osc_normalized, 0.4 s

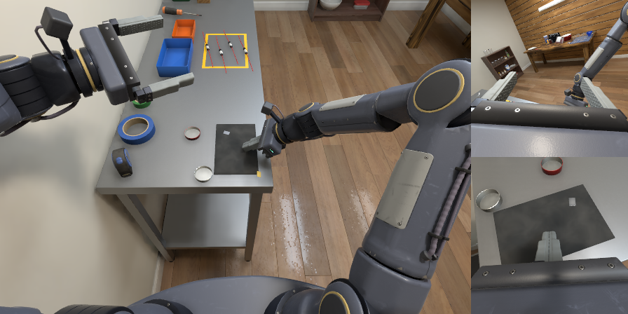R 539 -80 19, 24 68 -69, 94 -33 1, 0. L 456 72 391, 46 -88 -7, -83 -41 -38, 110. Camera 45 -6 635, 59 -5 -80, -8 -100 0

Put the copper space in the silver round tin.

[-0.024, 0.025, 0.081, 0.003, 0.010, 0.001, 1.00, 0.000, 0.000, 0.000, 0.000, 0.000, 0.000, -1.00]
